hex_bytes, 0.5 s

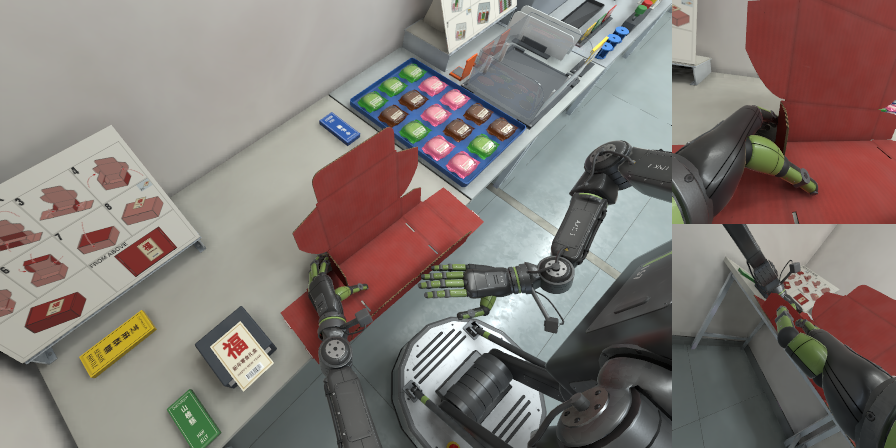R 280 810 244, -46 89 1, -89 -46 0, 41, tips 74 92 59, 26 143 96, 4 153 102, -19 141 103, -39 120 89. L 19 802 306, 43 59 69, 72 24 -65, 96, tips 31 15 121, 20 -97 126, 4 -107 125, -12 -107 122, -27 -103 103. Base. Camera 1597, 0 87 48, 100 0 0

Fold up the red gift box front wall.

56537359C91B84C7149298008008008008008008008008008058277B17DF8437AB8048048028008008000007DA7F97F58007FE7FC8008008008008008007F27E97F5800800800
